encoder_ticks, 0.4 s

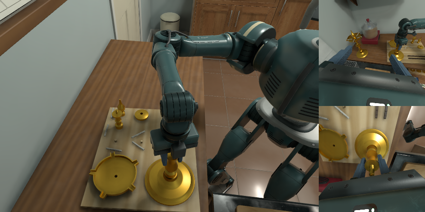R joints 99 25 -90 83 -82 96 172, 507 -101 138, -1 -1 -100, -92 40 1, 33. L joints 80 64 -16 131 -92 87 13, 386 218 419, 82 -44 -37, -56 -74 -37, 110. Torso joints 319. Base. Camera 740 126 667, -45 -55 -70, -79 62 1
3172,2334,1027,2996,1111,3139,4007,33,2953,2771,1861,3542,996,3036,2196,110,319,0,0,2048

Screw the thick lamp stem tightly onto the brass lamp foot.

3169,2337,1028,3000,1109,3132,4011,47,2953,2770,1860,3542,996,3036,2196,110,319,0,0,2048
